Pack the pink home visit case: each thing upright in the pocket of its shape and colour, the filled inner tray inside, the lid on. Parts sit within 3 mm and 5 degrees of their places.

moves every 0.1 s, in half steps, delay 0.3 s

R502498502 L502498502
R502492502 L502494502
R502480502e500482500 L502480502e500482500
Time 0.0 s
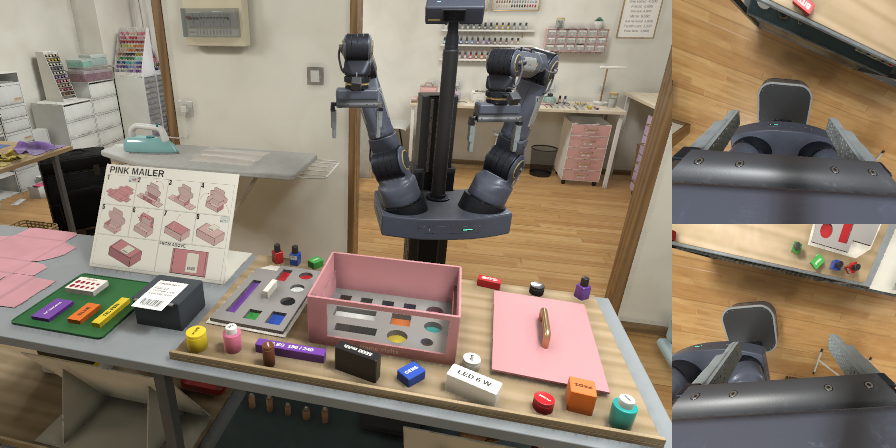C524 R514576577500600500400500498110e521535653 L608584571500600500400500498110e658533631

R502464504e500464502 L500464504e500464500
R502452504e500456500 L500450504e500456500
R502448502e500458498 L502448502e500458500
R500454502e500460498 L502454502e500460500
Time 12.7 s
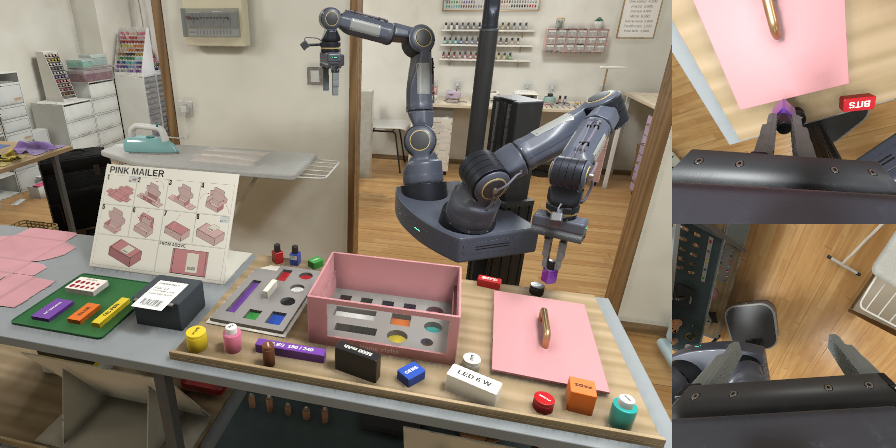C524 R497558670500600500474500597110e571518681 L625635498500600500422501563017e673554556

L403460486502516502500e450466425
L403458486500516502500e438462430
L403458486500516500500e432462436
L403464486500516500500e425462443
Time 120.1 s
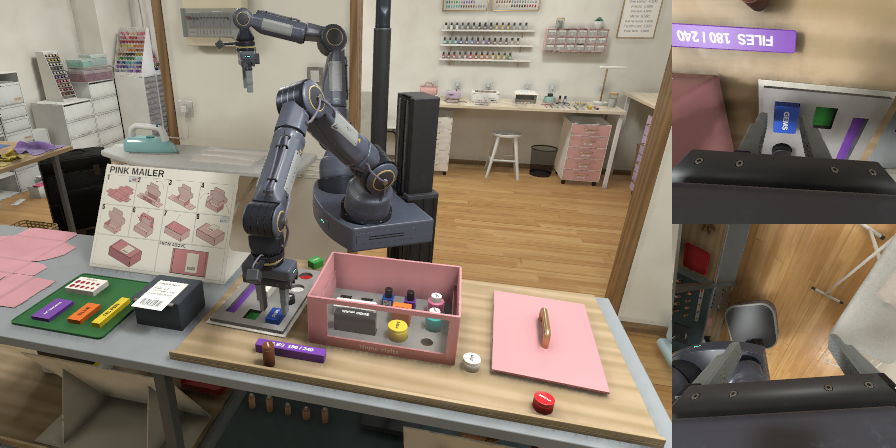C524 R423558688500600500474500597110e499518699 L464648472503600509404500529041e480545528

L502474406490496503500e502544460
L501490424492498502500
L501506444494498502500
L502514470
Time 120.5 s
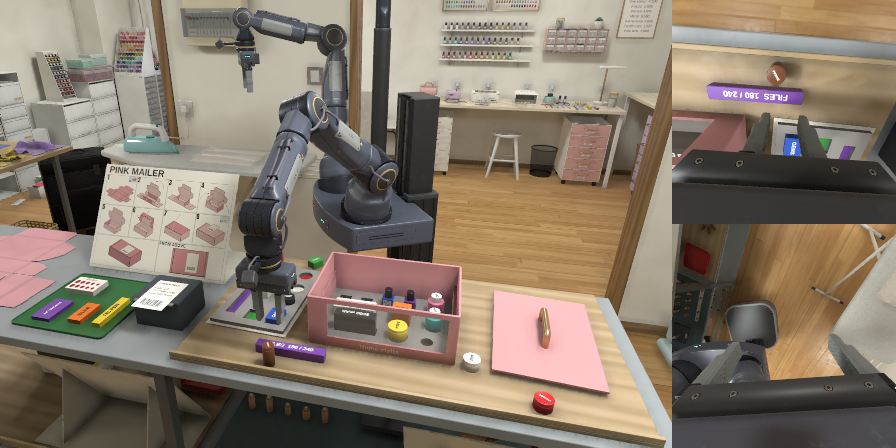C524 R423558688500600500474500597110e499518699 L464642452501600503404500526034e481553520

L503516488
hold
hold
hold
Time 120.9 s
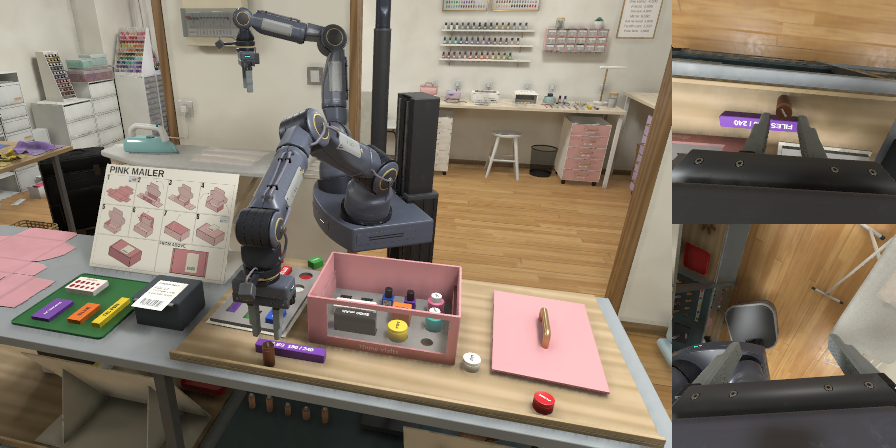C524 R423558687500600500474500597110e499518699 L464644444500600501403500526034e482559515

L502498502
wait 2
L500508502
L500518502
L502528502
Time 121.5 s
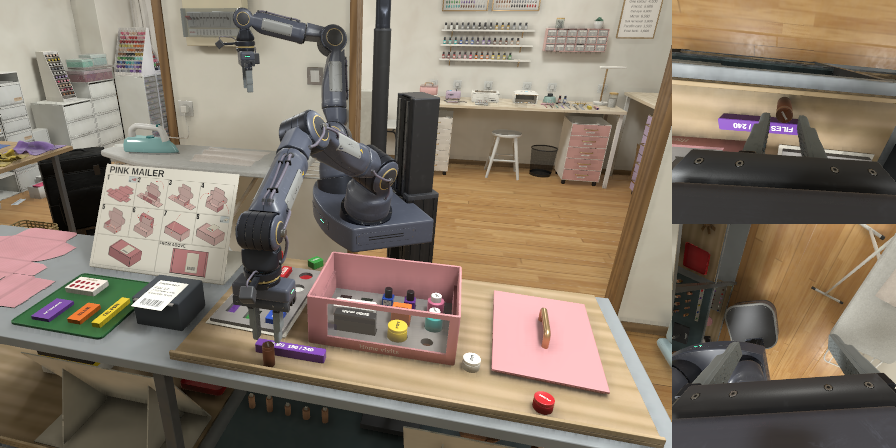C524 R423558688500600500474500597110e499518699 L464645444500600501403500526034e482560515

L502530502
L500524502
L500516502
L502508500498500500500
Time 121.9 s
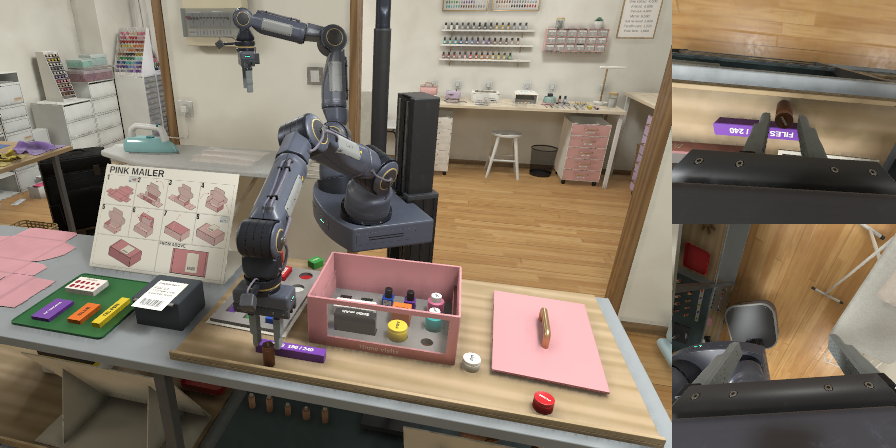C524 R423558688500600500474500597110e499518699 L464650444500600501403500526034e481561514

hold
L502498502
L502496502500500500466
hold
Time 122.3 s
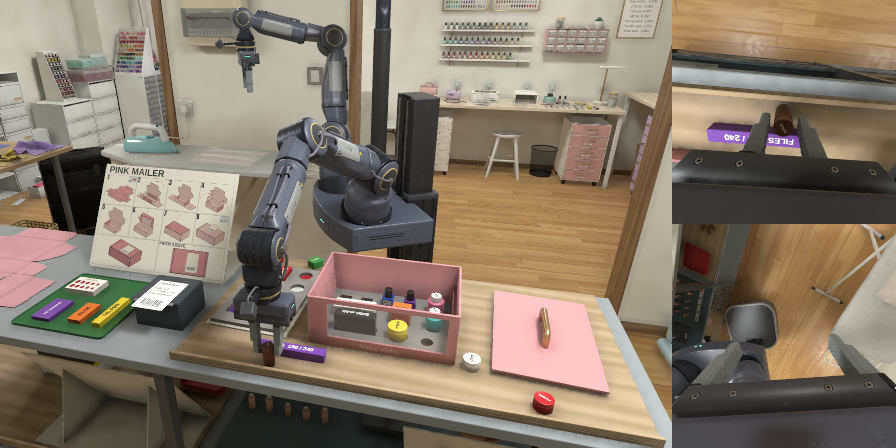C524 R423558688500600500474500597110e499518699 L464654444500600500403500526034e481563513

hold
hold
hold
hold
hold
